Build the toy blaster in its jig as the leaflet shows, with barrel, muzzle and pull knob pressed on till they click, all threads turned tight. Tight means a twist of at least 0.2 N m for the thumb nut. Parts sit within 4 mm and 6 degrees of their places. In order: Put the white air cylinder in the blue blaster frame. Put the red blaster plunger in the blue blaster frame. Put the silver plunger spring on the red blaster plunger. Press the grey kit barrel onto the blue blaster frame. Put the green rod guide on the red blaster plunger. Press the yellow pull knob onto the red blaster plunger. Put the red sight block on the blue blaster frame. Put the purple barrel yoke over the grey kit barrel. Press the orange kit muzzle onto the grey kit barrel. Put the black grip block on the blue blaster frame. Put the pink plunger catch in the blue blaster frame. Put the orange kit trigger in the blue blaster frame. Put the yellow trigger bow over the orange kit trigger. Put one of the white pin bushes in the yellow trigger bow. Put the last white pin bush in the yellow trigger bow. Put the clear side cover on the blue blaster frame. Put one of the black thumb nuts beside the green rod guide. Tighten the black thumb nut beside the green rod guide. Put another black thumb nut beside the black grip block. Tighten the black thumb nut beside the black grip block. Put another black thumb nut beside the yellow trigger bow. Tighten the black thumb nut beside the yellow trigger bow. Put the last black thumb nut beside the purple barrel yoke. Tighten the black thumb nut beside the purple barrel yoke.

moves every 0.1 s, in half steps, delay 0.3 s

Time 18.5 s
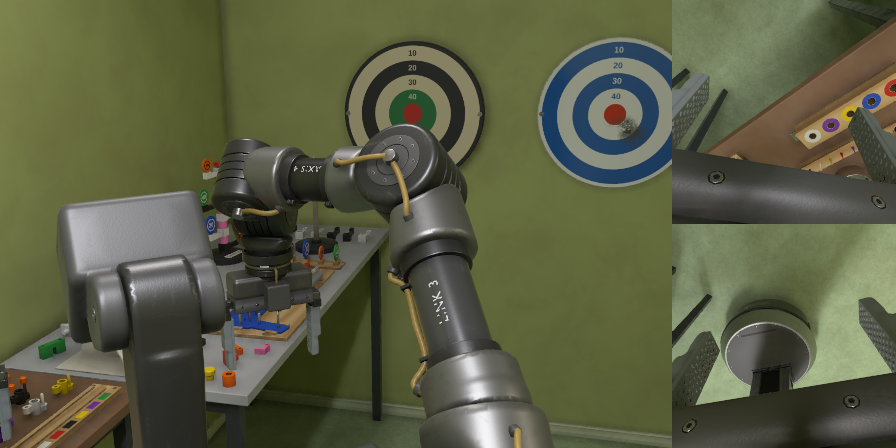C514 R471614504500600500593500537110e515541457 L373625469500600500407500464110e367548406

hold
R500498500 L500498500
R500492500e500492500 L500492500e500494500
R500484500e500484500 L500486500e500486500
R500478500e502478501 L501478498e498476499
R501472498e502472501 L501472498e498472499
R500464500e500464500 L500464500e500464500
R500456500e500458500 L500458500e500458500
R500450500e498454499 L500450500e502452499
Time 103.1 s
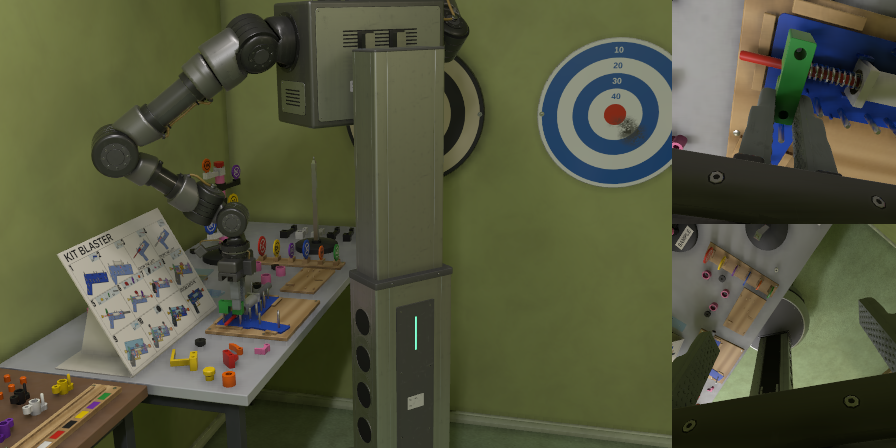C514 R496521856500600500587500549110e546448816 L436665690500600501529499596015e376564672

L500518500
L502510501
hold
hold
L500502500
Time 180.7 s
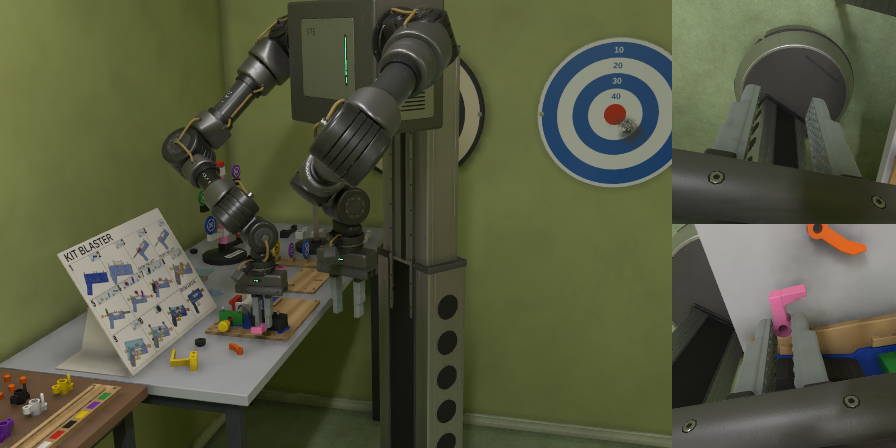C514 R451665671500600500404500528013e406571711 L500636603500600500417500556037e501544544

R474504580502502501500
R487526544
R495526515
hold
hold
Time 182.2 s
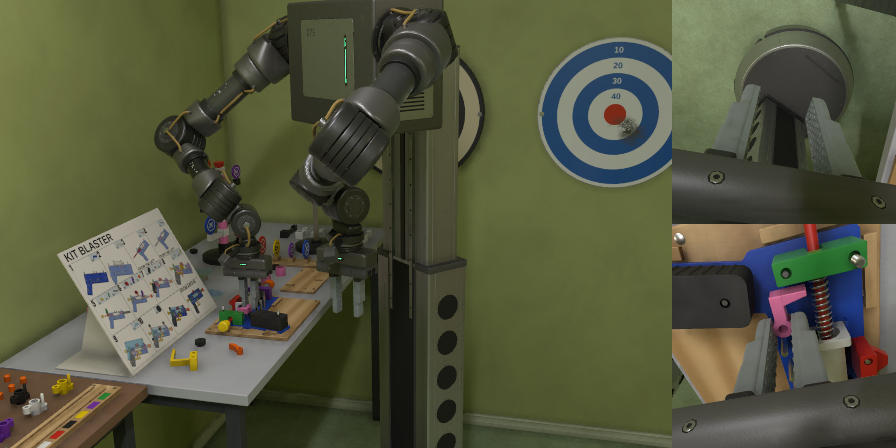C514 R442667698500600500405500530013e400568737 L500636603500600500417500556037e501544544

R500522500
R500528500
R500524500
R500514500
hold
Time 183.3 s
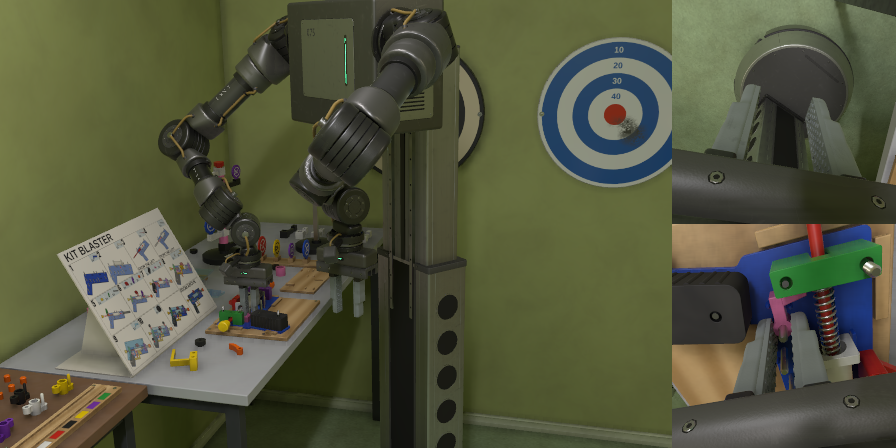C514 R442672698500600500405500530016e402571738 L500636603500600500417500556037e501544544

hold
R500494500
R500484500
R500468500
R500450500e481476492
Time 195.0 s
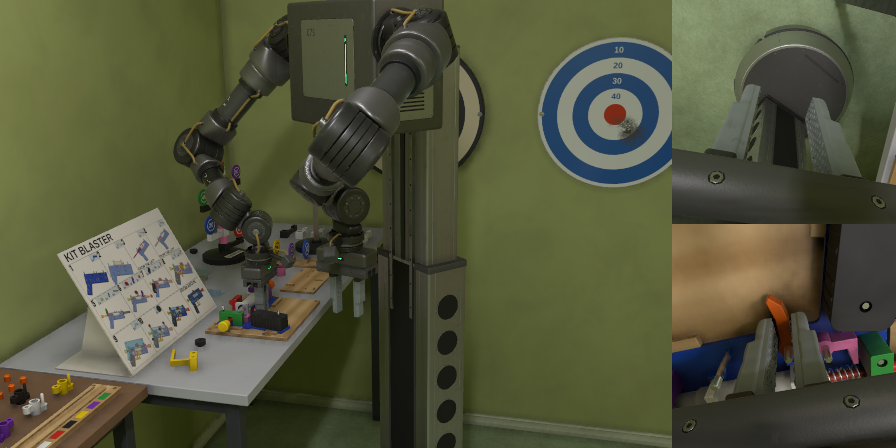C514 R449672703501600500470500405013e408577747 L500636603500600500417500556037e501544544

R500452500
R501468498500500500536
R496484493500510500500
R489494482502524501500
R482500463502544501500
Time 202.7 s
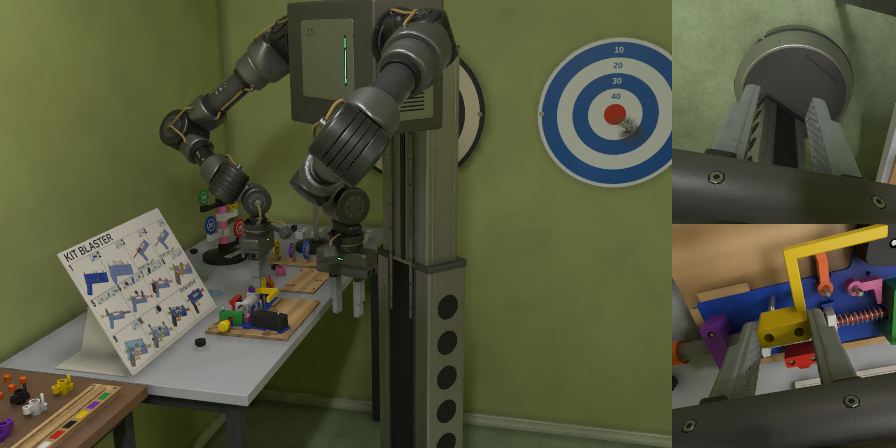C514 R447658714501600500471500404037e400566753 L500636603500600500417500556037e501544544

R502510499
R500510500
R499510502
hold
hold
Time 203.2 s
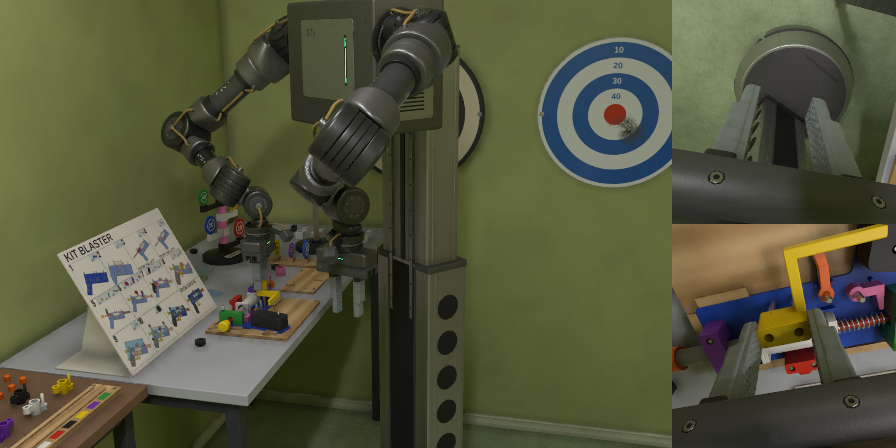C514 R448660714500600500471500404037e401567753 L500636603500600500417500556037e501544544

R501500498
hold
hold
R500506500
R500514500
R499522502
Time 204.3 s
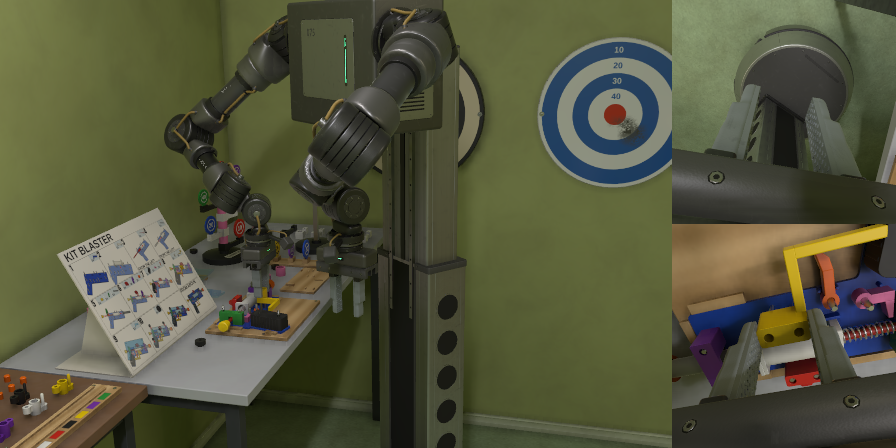C514 R448665714501600500471500404037e402569754 L500636603500600500417500556037e501544544

hold
hold
R500502500
R500500500500500500510
R500500500500500500507
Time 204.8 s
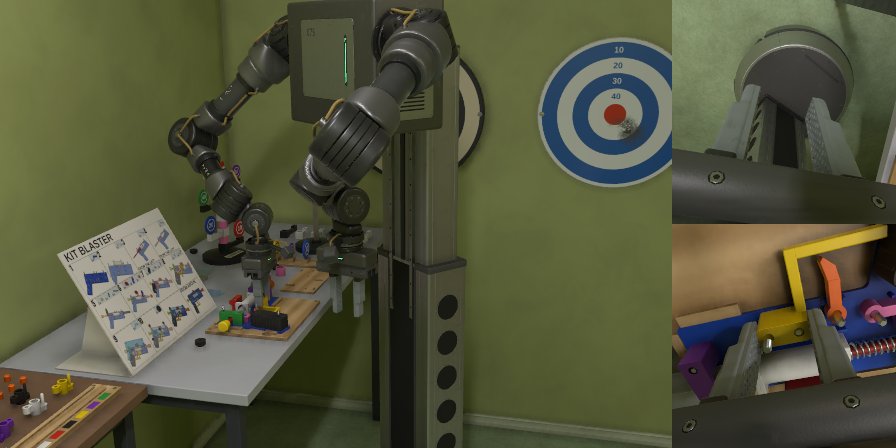C514 R448670713500600500471500404037e404571754 L500636603500600500417500556037e501544544

hold
hold
R500496500
R500480500
R500462500
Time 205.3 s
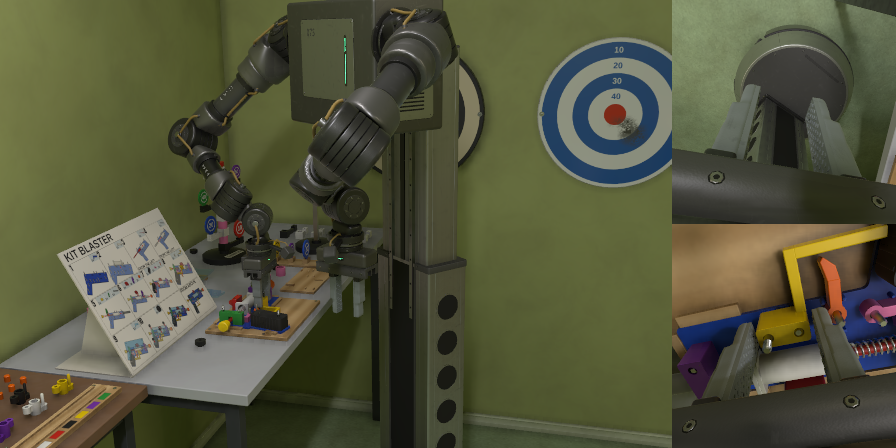C514 R448670713500600500471500404044e404571754 L500636603500600500417500556037e501544544

R500454500
R499454502500502500481
R491464510500510500500
R481476521500524500500
R462476541500548500500e487460555
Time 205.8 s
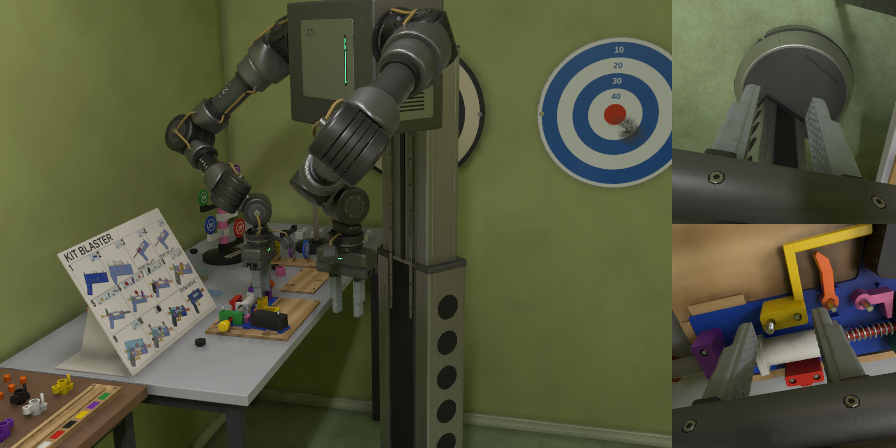C514 R448661714500600499471500404044e402568754 L500636603500600500417500556037e501544544

R445466556500568500500e488442580
R433462569501580498500
R429464576501586498500
R424474579502588501500
R424486577502588501500
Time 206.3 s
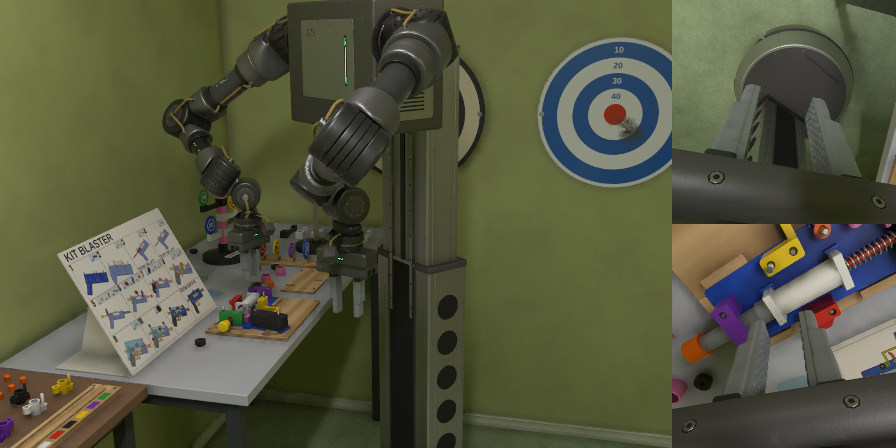C514 R438653724501600499432500427025e400557771 L500636603500600500417500556037e501544544

R424500579500588500500
R423510581500588500500
R420514584500588500500
R421516582500588500500
R421516582500588500500e515472527
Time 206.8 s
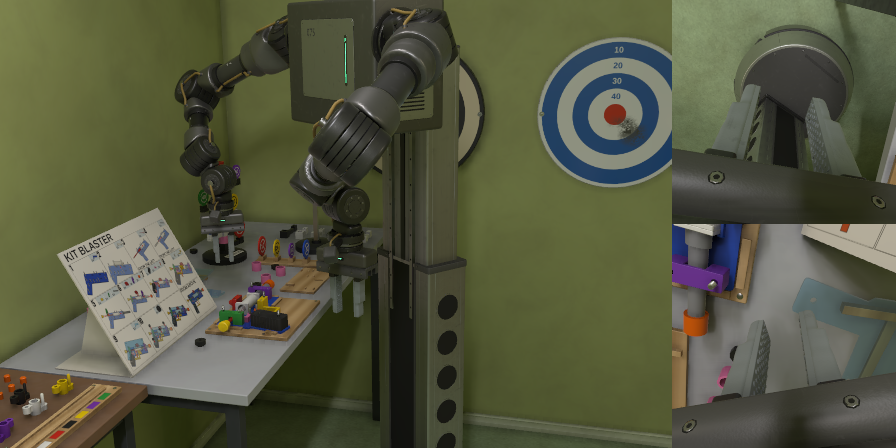C514 R418651745501600500400501497025e405541793 L500636603500600500417500556037e501544544

R421516582502588501500e509476519
R419514582501588502500
R421516582502588501500
R422516583500590500500
R424516579500588500500
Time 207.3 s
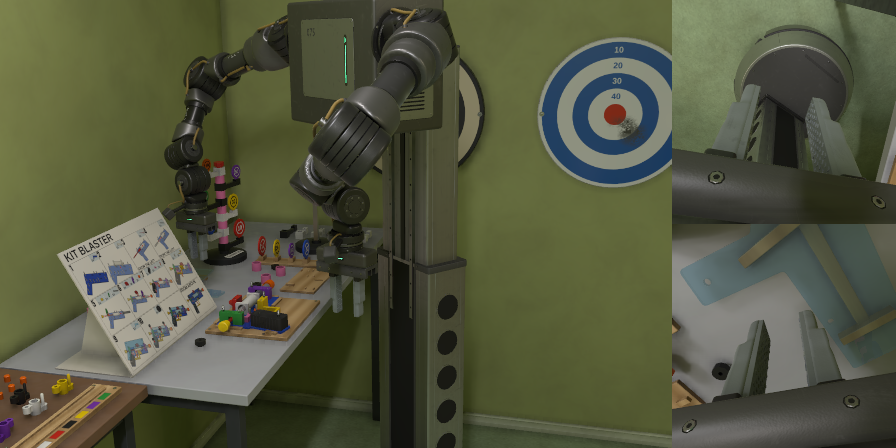C514 R397655766500600500427500568025e409534800 L500636603500600500417500556037e501544544

R424520579501584502500
R433524569502576501500
R457534545500550500500
R480542519500522500500
R496530505501504502500
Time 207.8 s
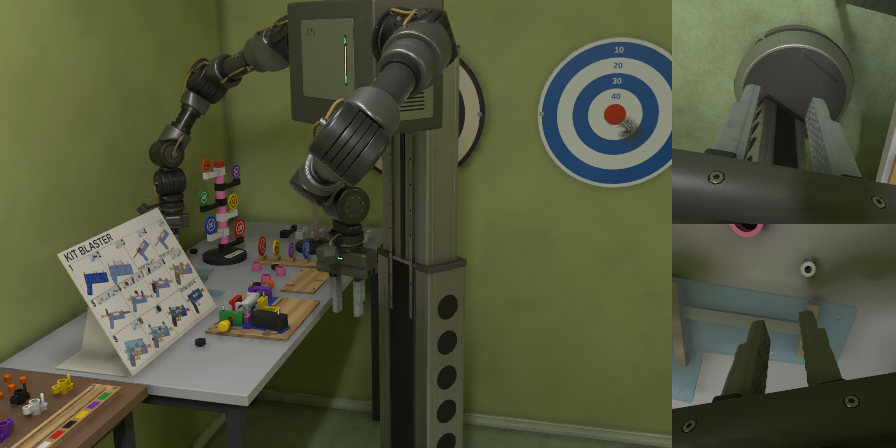C514 R380659784500600500487500599025e410536800 L500636603500600500417500556037e501544544

R500510500
R500500500
R501500498500500500500
R500500500
hold
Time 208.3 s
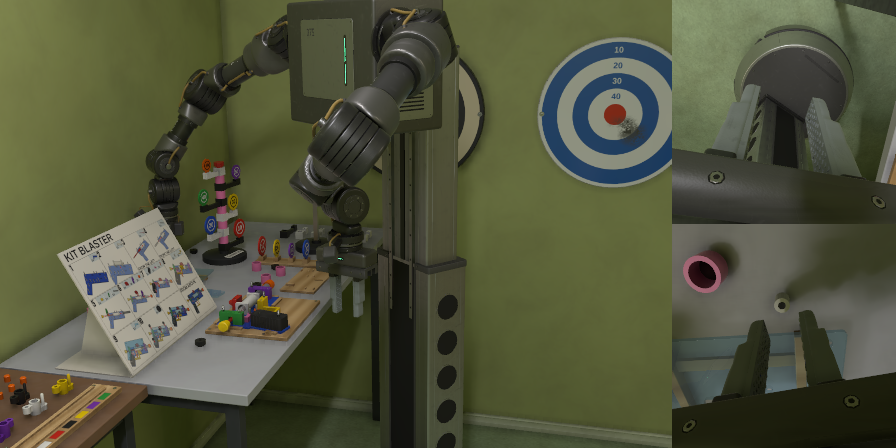C514 R375666788500600500504500600025e409543795 L500636603500600500417500556037e501544544

hold
hold
R498514499
R496528499
R496540499
R498542499e493536469
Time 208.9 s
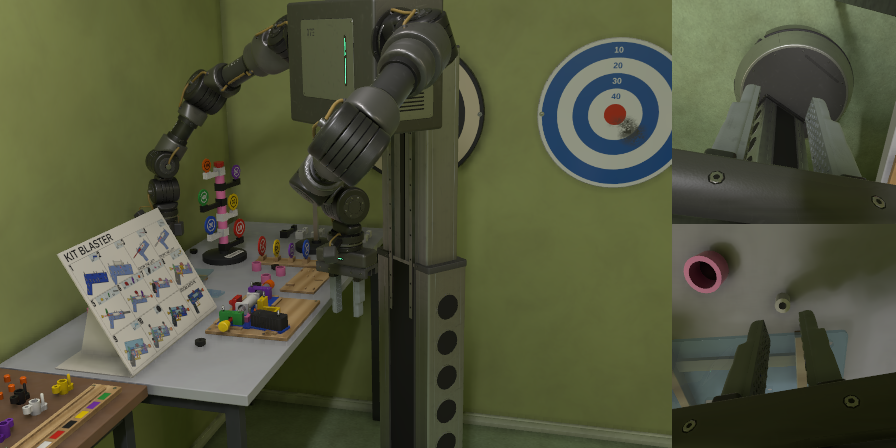C514 R375666788500600500504500600025e409544795 L500636603500600500417500556037e501544544

R498538499
R500528500
R502516501
hold
hold
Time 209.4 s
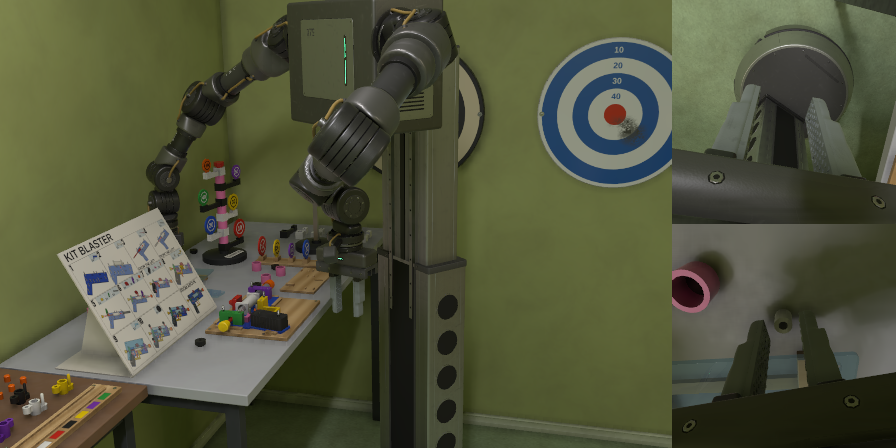C514 R375675788500600500504500600025e408551789 L500636603500600500417500556037e501544544

R500498500500500500484
hold
hold
hold
hold
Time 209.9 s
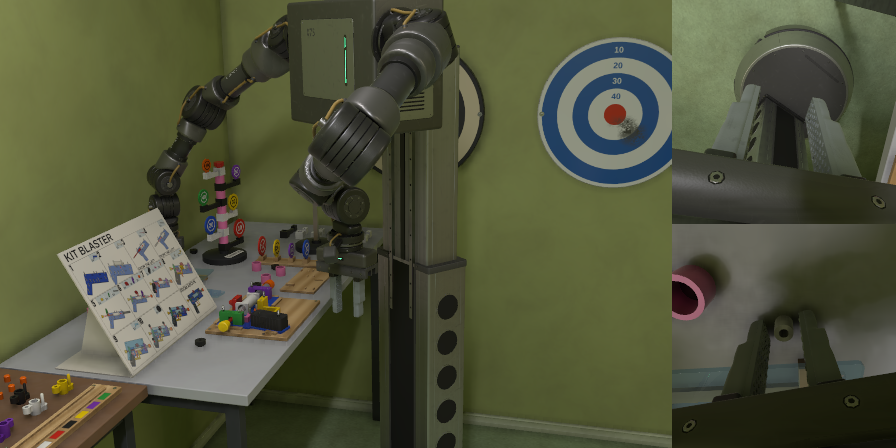C514 R375677788500600500504500600013e408553787 L500636603500600500417500556037e501544544

R500500500500500500495
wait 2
R503468497500498500504
R507436490500496500500
R526418468500486500500
R550422440500476500500
R565426424500470500500
R571434419501468498500
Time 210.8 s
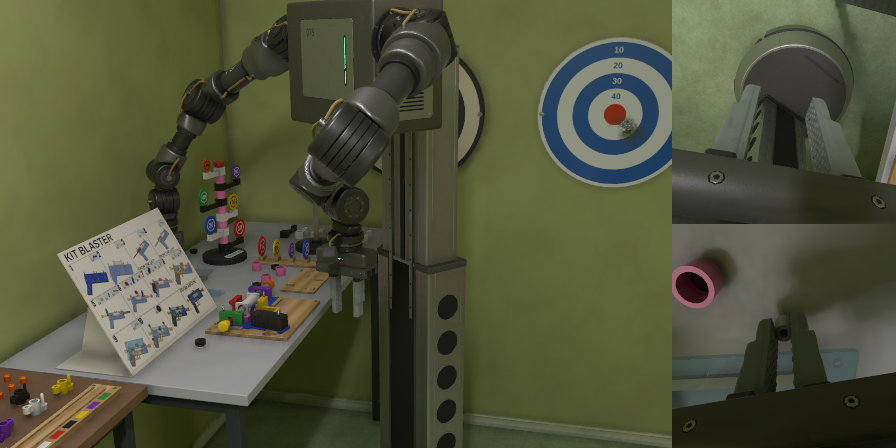C514 R376669787500600500502500600012e408543795 L500636603501600500417500556037e501544544

R575448418499468498500
R578462415499468498500
R581482412500468500500e488506486
R579496405500466500500
R578508402501468498500
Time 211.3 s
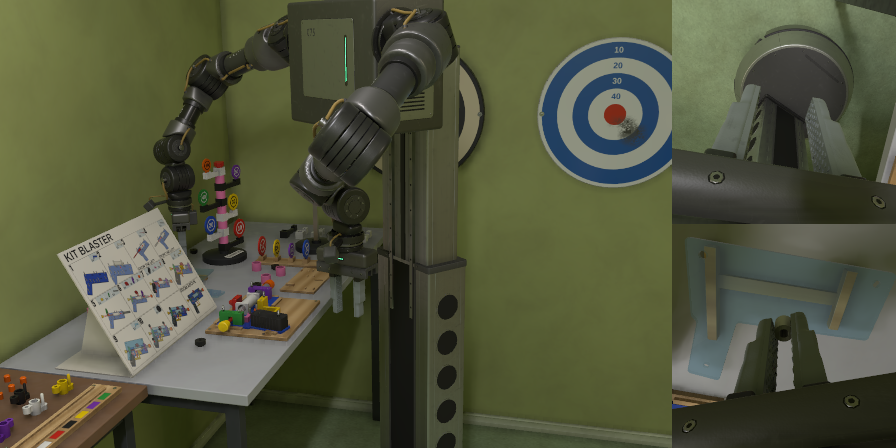C514 R391653770500600500478499598012e410534802 L500636603500600500417500556037e501544544

R578514396501468498500
R574518395500468500500
R571518392500466500500
R569518391500468500500e473572402
R564518392500468500500e475568390
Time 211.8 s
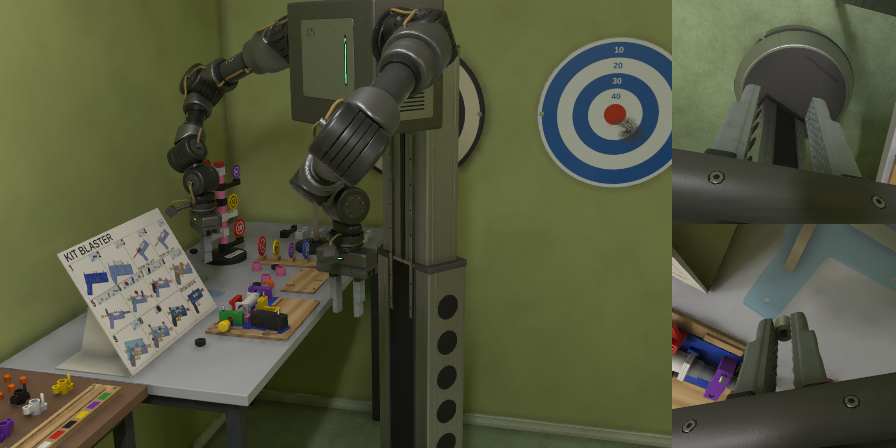C514 R411652746500600501451499587012e406541794 L500636603500600500417500556037e501544544

R565516390500468500500
R567516389501468498500
R568518393501468498500
R565522403500470500500e511554374
R548530433500480500500
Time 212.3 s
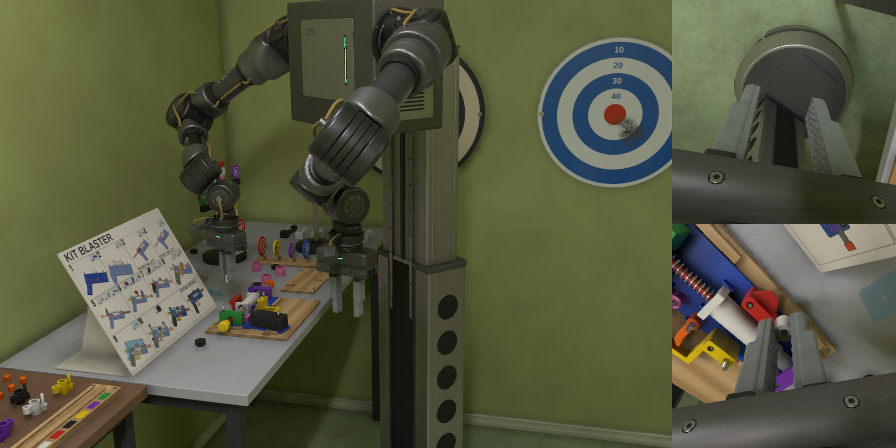C514 R428656718499600500428500569012e400559768 L500636603500600500417500556037e501544545

R525538466500490500500
R507528492
hold
R498500501
hold
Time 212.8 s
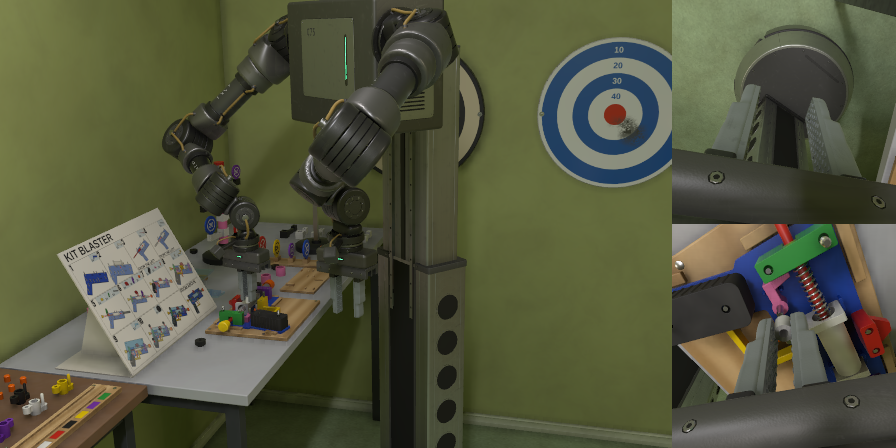C514 R442664698500600501415500553012e404573743 L500636602500600500417500556037e501544544

hold
R500504500
R500510500
R502516501
R502518501
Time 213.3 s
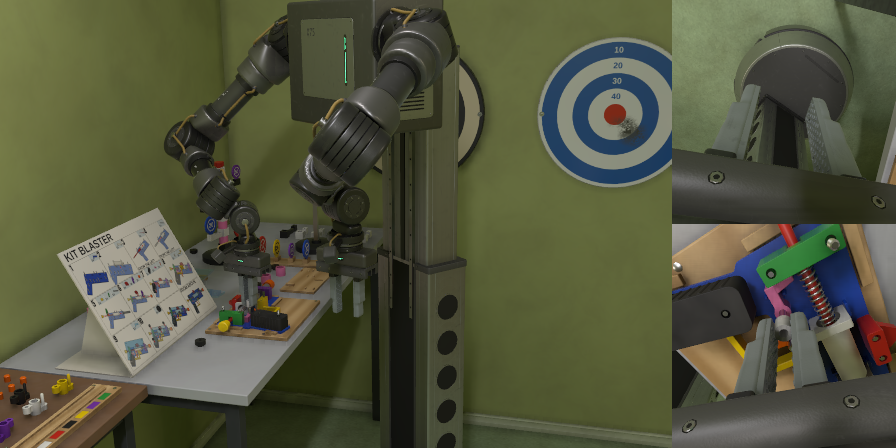C514 R442665698500600500415500553012e404573743 L500636603500600500417500556037e501544544

R500518500
R500514500
R500508500
hold
hold
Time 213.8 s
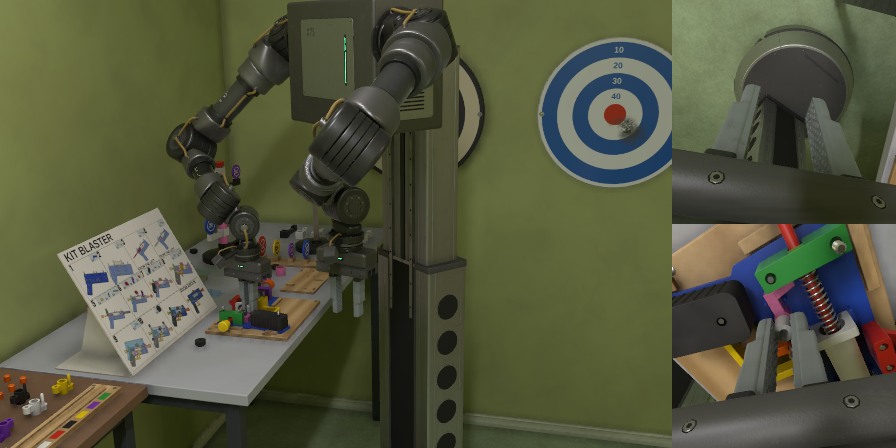C514 R442668698500600500415500553012e405574744 L500636603500600500417500556037e501544544

R500500500500500500510
R501500498500500500508
hold
R500500500
R500490500
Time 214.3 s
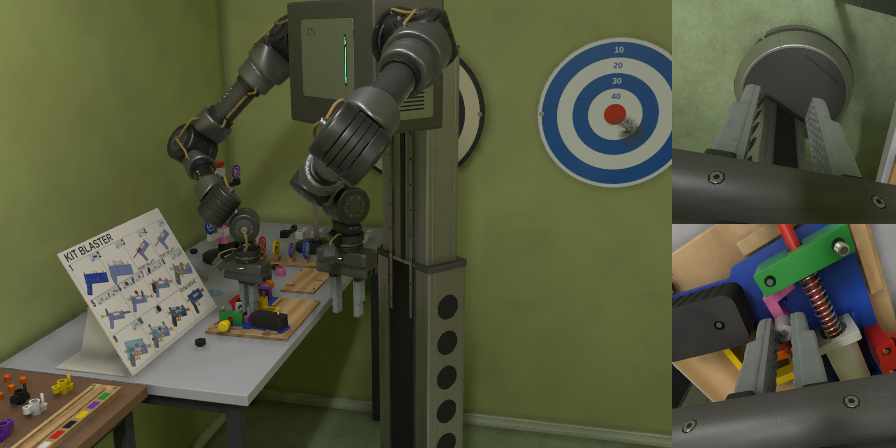C514 R442669698500600500415500553022e406574744 L500636603500600500417500556037e501544544

R500474500
R500460500
R499454502
R502462507500500500505
R507476517500498500500
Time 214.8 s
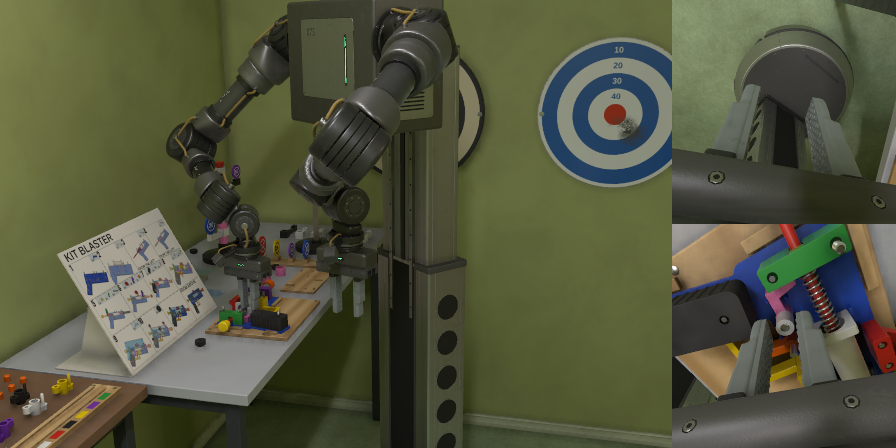C514 R442665698500600500415500553020e404573744 L500636603500600500417500556037e501544544

R517480541500492500500e495490524
R530476568500488500500e497488545
R539468591500484500500
R548462609500482500500
R549458613500480500500
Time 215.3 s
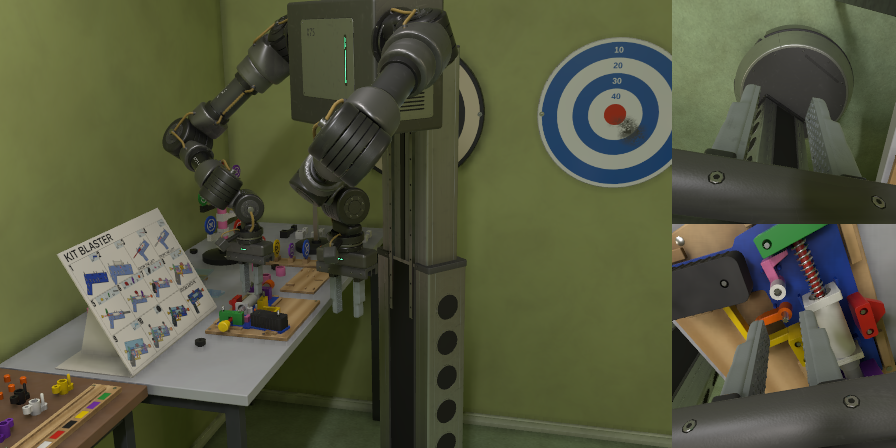C514 R445657705500600500413500549025e402570748 L500636603500600500417500556037e501544544

R550456618500480500500
R546462604500482500500
R537470584500486500500
R531476564501490498500
R527478556501490498500
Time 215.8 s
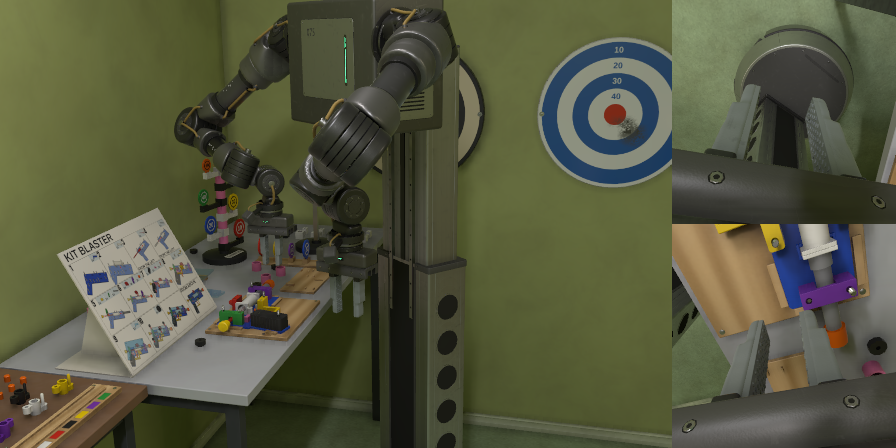C514 R457647733500600500406500534025e408564777 L500636603500600500417500556037e501544544

R524480553498490499500
R521482554499490502500
R517486555499490502500
R518488551498490501500
R520490556498488501500
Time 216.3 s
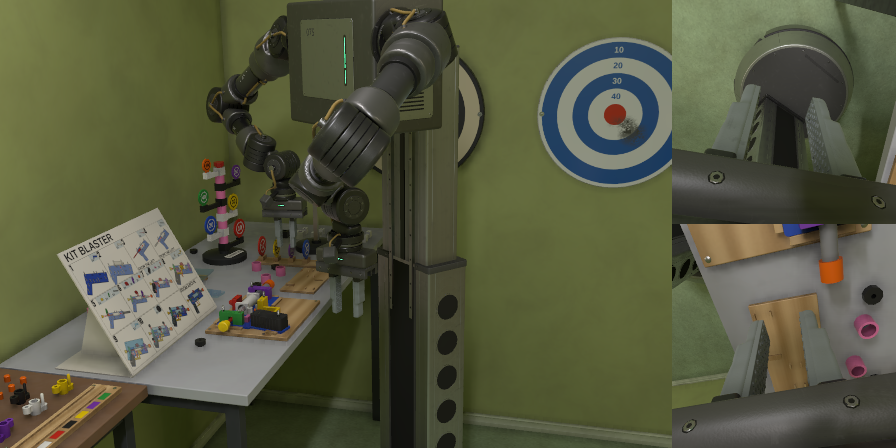C514 R464642748501600500404501526025e422554801 L500636603501600500417500556037e501544544

R530494580499484502500
R540502602499482502500
R548510617499480502500
R550518618498480501500
R549522615500480500500
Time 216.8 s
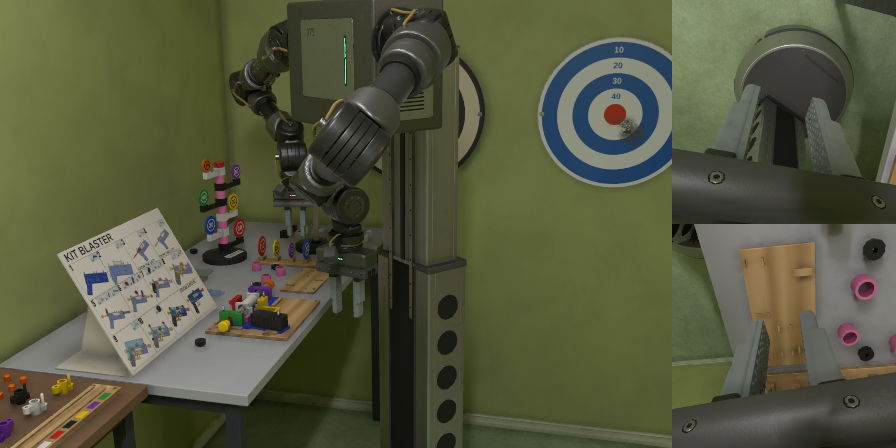C514 R470639765501600501401501515025e438541817 L500636603501600500417500556037e501544544

R549524615500480500500
R549526615500480500500
R552532618500480500500
R550542618500480500500
R551550614502480501500
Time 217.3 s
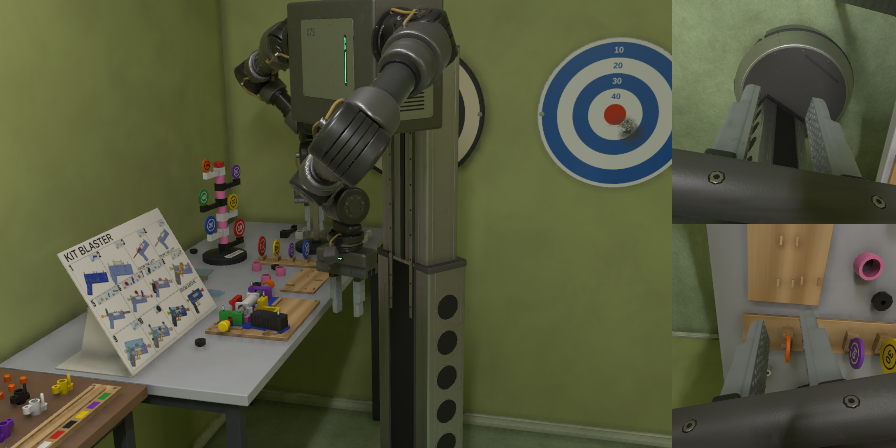C514 R484645798500600500400500496025e443533822 L500636603501600500417500556037e501544544

R548558609502482501500e551550497
R539562591502486501500e552552493
R522564557500490500500
R509554524
R501534504
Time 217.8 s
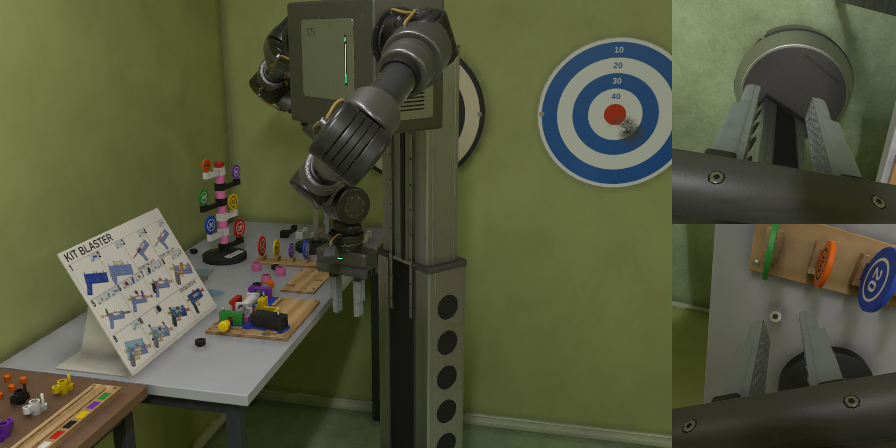C514 R496658826500600499402499479025e455542822 L500636603500600500417500556037e501544544

hold
hold
hold
hold
R499514498502500501500
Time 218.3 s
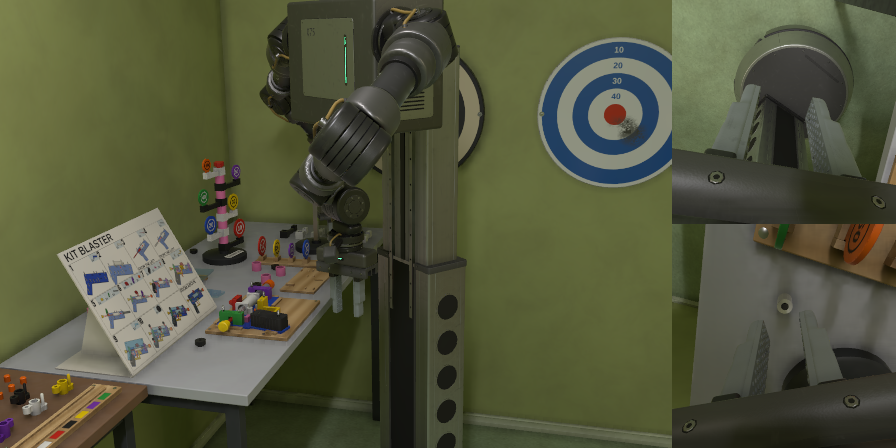C514 R497666829500600499403500478025e459548821 L500636603500600500417500556037e501544544

R499530496
R499540496
R500542500501500498500
R500538500
R500528500
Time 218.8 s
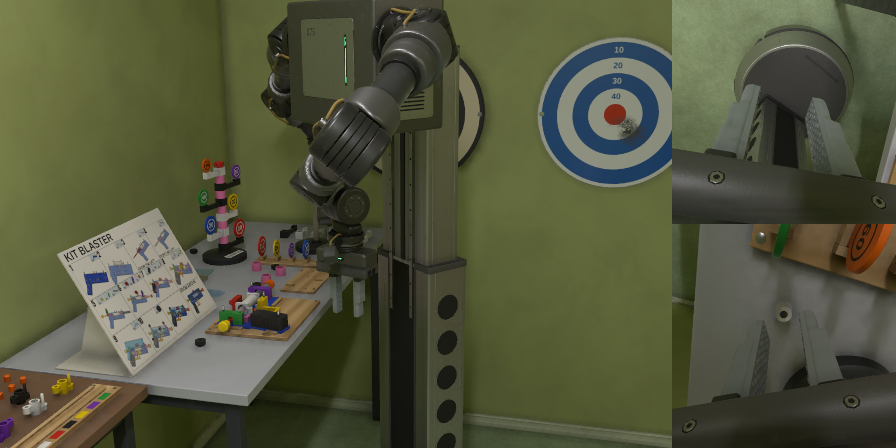C514 R497670828500600500403500478025e460550820 L500636603500600500417500556037e501544544

R500514500
R500506500
hold
R502500501500500500483
hold
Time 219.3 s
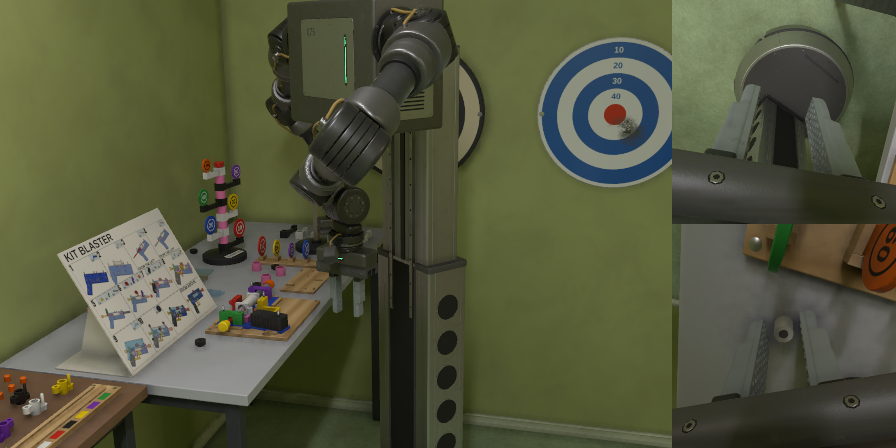C514 R497677828500600500403500478025e464555817 L500636603500600500417500556037e501544544

hold
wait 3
R500498500500500500495
hold
hold
hold
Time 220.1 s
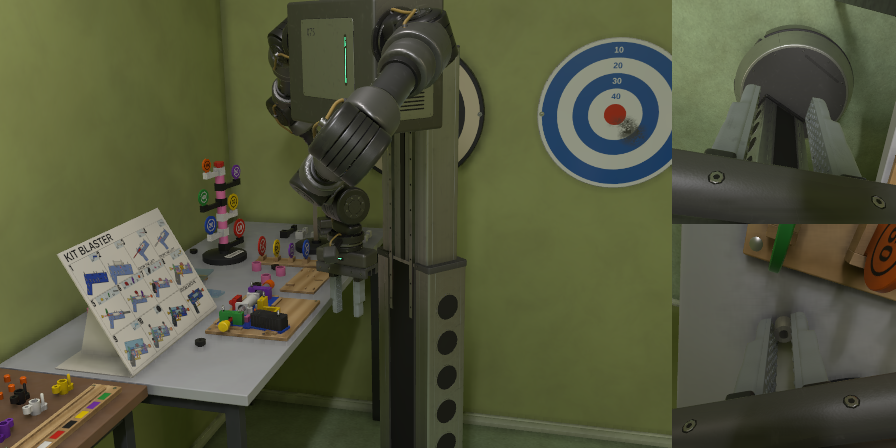C514 R497677828500600500403500478013e464555817 L500636603500600500417500556037e501544544

R499486498
R499468496
R499436496
R499410491
R493396483
R488400469499502502500
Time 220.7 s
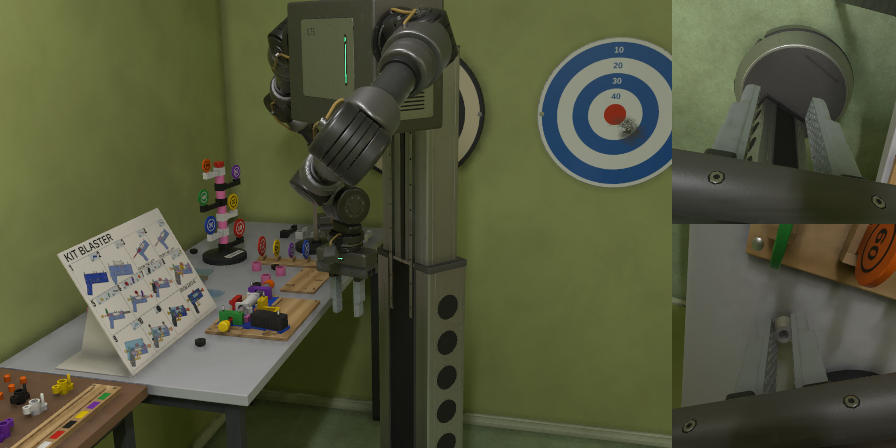C514 R497672828500600501403500478013e462553818 L500636603500600500417500556037e501544544

R474426440499506502500
R463458409500512500500
R450488384498516499500
R446500375498516499500
R444506368498516501500e473518486
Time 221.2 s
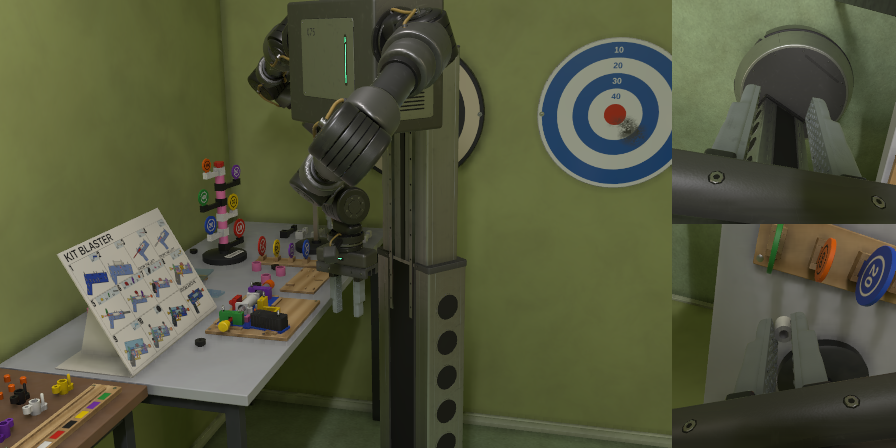C514 R492650816500600501402500482013e449536823 L500636603500600500417500556037e501544545

R447506371499516502500
R445506370500516500500
R445504370498518499500
R445504370498516499500
R447504371498516499500
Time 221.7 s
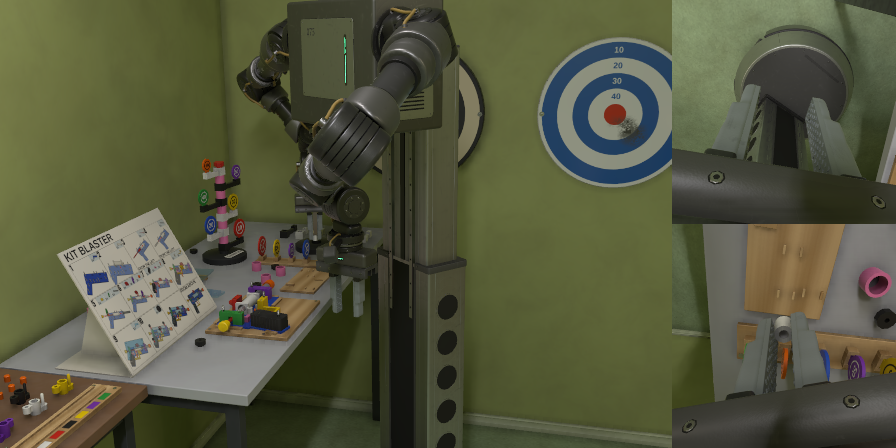C514 R479650783500600501400500496013e443540819 L500636603500600500417500556037e501544545

R452504383500516500500
R458504397500514500500
R464504405500512500500e448560438
R467504415501510498500e427562417
R468504419501510498500e410564389
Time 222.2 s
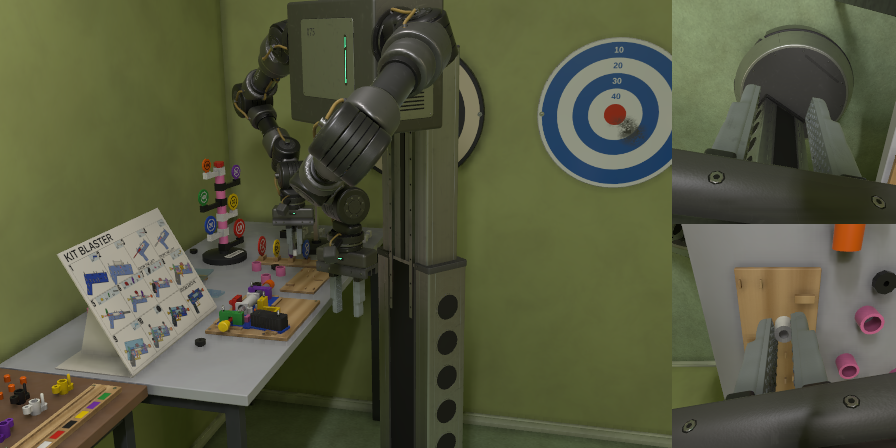C514 R466651752500600500401500510013e437553811 L500636603500600500417500556037e501544545

R467504423501510498500e413562367
R462506417502512499500
R458506406502514499500e427554336
R455510401504514499500e425528333
R456518399504512499500e433506348
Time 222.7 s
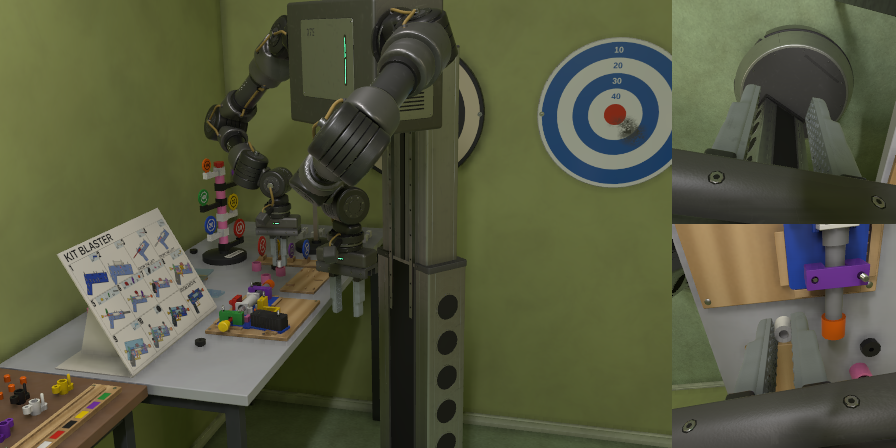C514 R457652730500600498402500520013e418569783 L500636603501600500417500556037e501544545

R464534414502510499500e463502395
R476550441
R486552462
R492542477
R495526488
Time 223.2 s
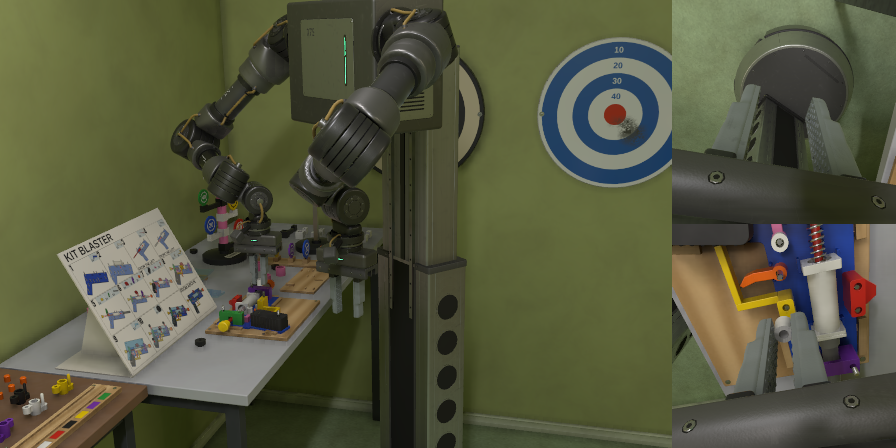C514 R446658707500600501404500529013e406573753 L500636602501600500417500556037e501544545

hold
R501502498
hold
hold
hold
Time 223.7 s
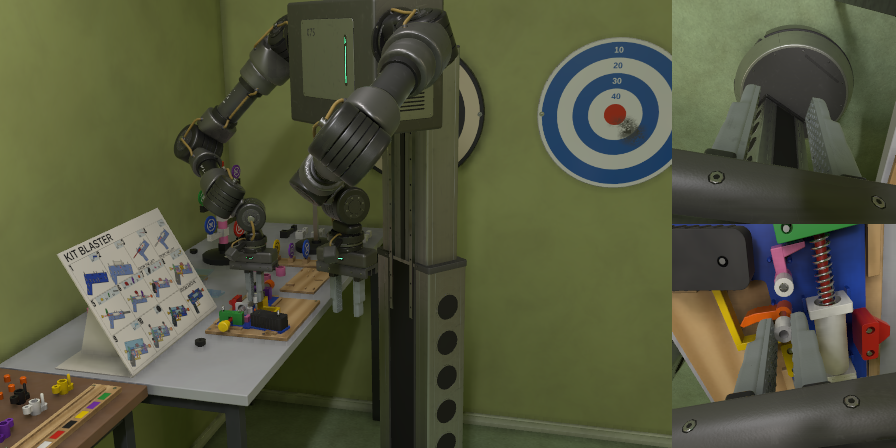C514 R445665704500600500404500529013e408575752 L500636603500600500417500556037e501544544

R499504502
R499510502500502500500
R499516502
R499518502
R499518502
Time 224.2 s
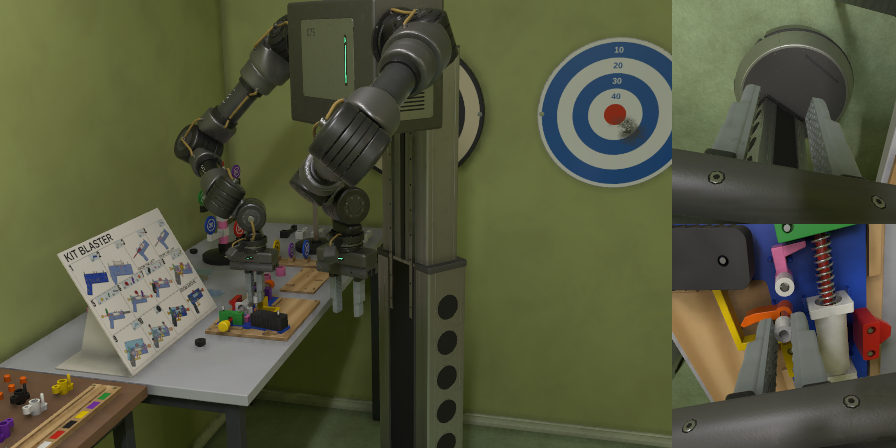C514 R445665704500600500404500529013e408576752 L500636603500600500417500556037e501544544

R500516500
R500510500
hold
hold
R500500500500500500510
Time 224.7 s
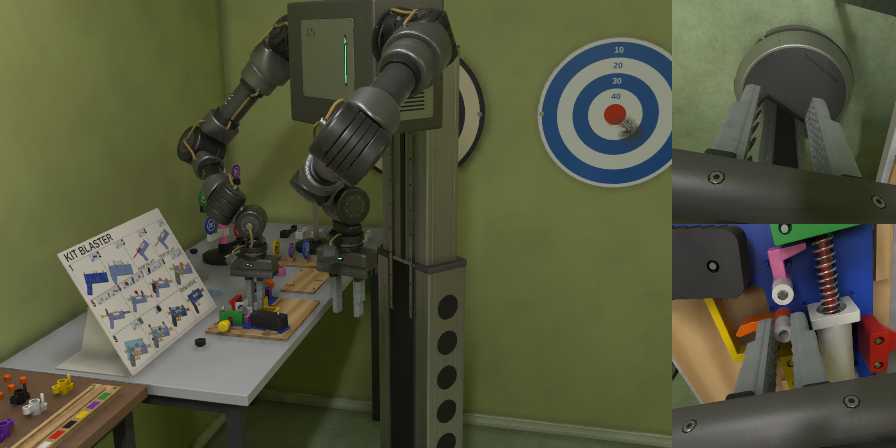C514 R445669704500600500404500530013e410577753 L500636603500600500417500556037e501544544

R500500500500500500506
hold
hold
R500496500
R502482501
